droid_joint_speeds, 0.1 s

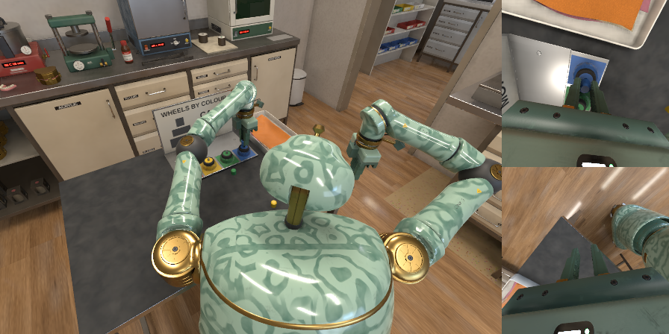R joints 140 59 -90 120 -110 131 -72, 442 -254 129, 0 0 -100, -100 0 0, 22. L joints 119 8 -80 47 137 -132 31, 683 100 74, 0 1 -100, -84 -54 -1, 19. Torso joints 136. Base. Camera -129 101 691, 73 -3 -68, -2 -100 2

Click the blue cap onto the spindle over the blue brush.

[0.00, 0.00, 0.00, 0.00, 0.00, 0.00, 0.00, 0.80, -0.01, 0.04, -0.01, 0.10, 0.00, 0.02, 0.05, 1.00, 0.000, 0.000, 0.000, 0.00]
